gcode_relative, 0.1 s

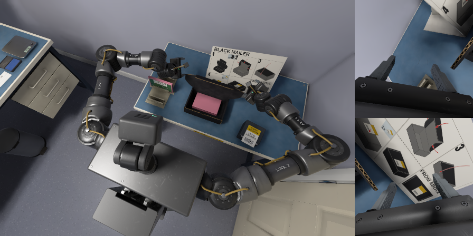R 666 -305 176, 73 20 -66, 68 -30 66, 84. L 656 119 176, 73 -17 -66, -67 -33 -66, 83. Base. Camera 51 -117 1023, 31 15 -94, 39 -92 -2

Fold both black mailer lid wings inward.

T1 G91 G1 X-8.9 Y4.3 Z-0.7
T2 G91 G1 X-8.0 Y-5.1 Z-0.2
